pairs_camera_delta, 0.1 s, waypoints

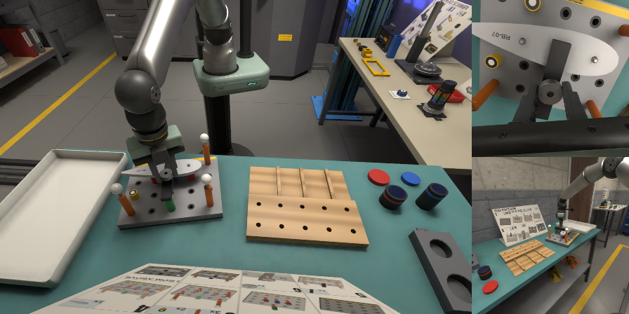R -173 42 578, 2 72 70, 90 -32 31, 31. Base. Camera 538, -1 -71 -70

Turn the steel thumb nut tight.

position x=+0 y=-1 z=+0 rotation rx=+0.5 ry=+20.1 rz=+19.4 grip=-31 | base forward=+0 left=+0 turn_left=+0.0
